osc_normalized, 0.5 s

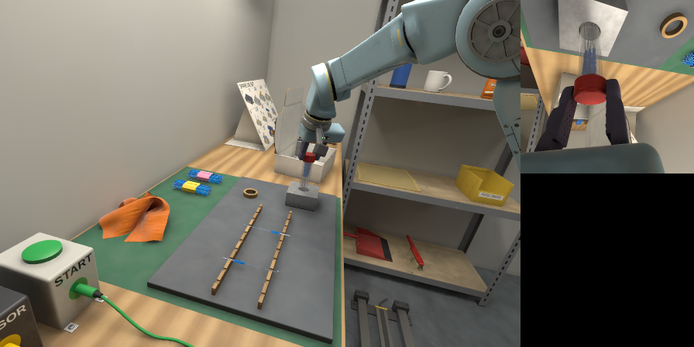R 492 -354 150, 17 -28 -94, 86 50 0, 33. Base. Camera 451 318 364, 20 -90 -39, -96 -25 10

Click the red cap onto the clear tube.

[0.005, -0.007, -0.117, 0.000, 0.000, 0.000, 0.38, 0.000, 0.000, 0.000]
